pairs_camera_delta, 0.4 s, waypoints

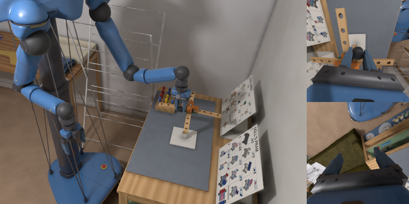R -398 224 1327, 4 83 56, 58 -48 66, 94. L 152 34 1449, 3 82 57, -90 -23 37, 33. Base. Camera 2004, 7 -78 -63

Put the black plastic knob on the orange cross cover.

R: position x=+0 y=+0 z=+0 | L: position x=+59 y=-46 z=+17 rotation rx=+2.6 ry=-11.3 rz=-4.1 grip=-32 | base forward=+0 left=+0 turn_left=+0.0
